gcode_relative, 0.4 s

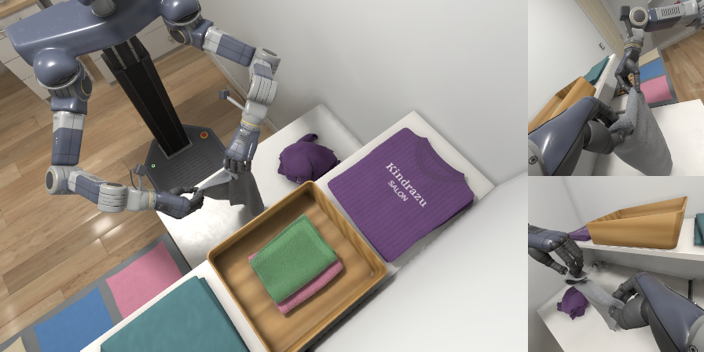R 582 -68 367, -22 71 -66, 96 28 -1, 0, tips 16 43 123, 22 57 126, 4 56 125, -13 50 122, -28 53 109. L 593 70 407, 9 -16 -98, -46 87 -19, 2, tips 18 -40 123, 22 -58 125, 4 -57 125, -13 -53 120, -28 -53 109. Base. Camera 960 -88 1286, -30 21 -93, 58 81 0

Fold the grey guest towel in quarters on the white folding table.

T1 G91 G1 X-2.7 Y-7.9 Z28.8 A-11.1 B-5.6 C-0.8 S0.0
T2 G91 G1 X-3.8 Y2.3 Z-19.1 A-0.7 B-0.2 C4.1 S0.0
